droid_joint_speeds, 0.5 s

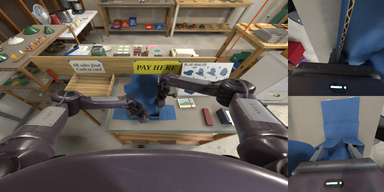R joints 72 25 -99 75 -68 -13 49, 509 -121 100, 3 0 -100, -100 0 -3, 80. L joints 62 21 -108 82 -36 -7 53, 412 -33 32, 0 -42 -91, 100 0 0, 3. Torso joints 873. Base. Head 0 55. Camera 125 0 773, 57 0 -82, 0 -100 0

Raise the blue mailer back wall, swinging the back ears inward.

[-0.04, 0.05, -0.03, 0.12, 0.05, -0.06, 0.06, 0.44, 0.00, 0.00, 0.00, -0.01, 0.00, 0.01, 0.00, 1.00, 0.001, 0.000, 0.000, 0.000, 0.00, 0.00]
